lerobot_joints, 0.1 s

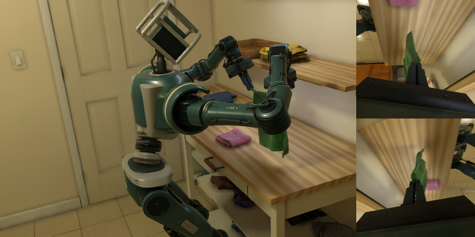R joints 99 66 -69 117 105 -88 -37, 419 -219 1088, 28 33 -90, -95 1 -30, 4. L joints 86 23 -56 112 83 -99 -10, 417 7 1086, 28 -36 -89, 95 -1 31, 3. Torso joints 346. Base. Camera -376 -1358 1524, 30 89 -33, 93 -35 -9
{"right_j1.pos": 98.7, "right_j2.pos": 65.7, "right_j3.pos": -69.1, "right_j4.pos": 117.4, "right_j5.pos": 104.8, "right_j6.pos": -87.8, "right_j7.pos": -37.1, "right_grip.pos": 4, "left_j1.pos": 85.7, "left_j2.pos": 23.2, "left_j3.pos": -55.6, "left_j4.pos": 112.3, "left_j5.pos": 82.7, "left_j6.pos": -99.1, "left_j7.pos": -9.6, "left_grip.pos": 2, "t1.pos": 346.1, "forward.pos": 0.0, "left.pos": 0.0, "turn_left.pos": 0.0}

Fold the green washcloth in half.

{"right_j1.pos": 98.7, "right_j2.pos": 65.7, "right_j3.pos": -69.0, "right_j4.pos": 117.4, "right_j5.pos": 104.8, "right_j6.pos": -87.8, "right_j7.pos": -37.2, "right_grip.pos": 0, "left_j1.pos": 85.7, "left_j2.pos": 23.3, "left_j3.pos": -55.6, "left_j4.pos": 112.3, "left_j5.pos": 82.7, "left_j6.pos": -99.1, "left_j7.pos": -9.5, "left_grip.pos": 0, "t1.pos": 346.1, "forward.pos": -0.1, "left.pos": 0.1, "turn_left.pos": 0.0}
